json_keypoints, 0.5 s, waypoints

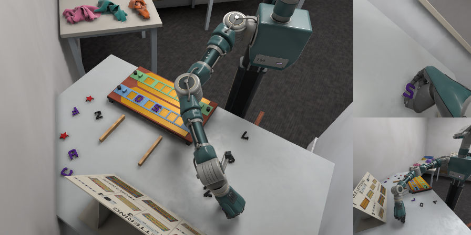R 686 -63 -20, 1 0 -100, 36 93 0, 22, tips 15 20 124, 15 72 125, 6 43 67, -10 40 60, -21 39 54. Base. Camera 1022 -243 886, -60 -8 -79, -21 98 6
{"arm": {"points": [685.5, -63.1, 99.8, 678.6, -83.2, -20.2, 694.1, -43.6, -20.2], "thumb": [15.0, 20.4, 124.2], "index": [14.9, 72.3, 125.3], "middle": [6.5, 43.4, 67.0], "ring": [-9.6, 39.8, 59.6], "little": [-20.7, 39.2, 53.9]}, "base": [0.0, 0.0, 0.000]}

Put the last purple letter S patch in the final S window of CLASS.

{"arm": {"points": [684.9, -64.2, 122.5, 680.6, -77.5, 2.5, 690.7, -51.6, 2.5], "thumb": [15.9, 32.6, 122.1], "index": [16.6, 61.7, 123.1], "middle": [6.5, 44.4, 62.9], "ring": [-10.5, 41.6, 56.7], "little": [-21.0, 40.4, 51.5]}, "base": [0.0, -0.1, 0.000]}
